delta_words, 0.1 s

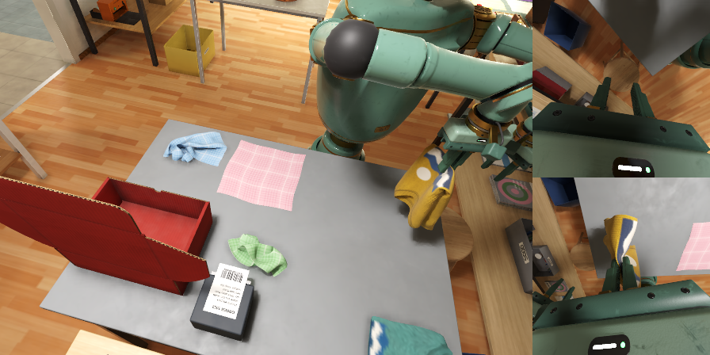R 440 479 429, -1 100 0, -100 -1 5, 7. L 665 584 514, 0 100 -1, -33 1 94, 36. Base. Camera 784, 5 79 62, 100 -6 0

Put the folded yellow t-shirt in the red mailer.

R right 0 tipaway 0 close 2 L right 0 B499499499
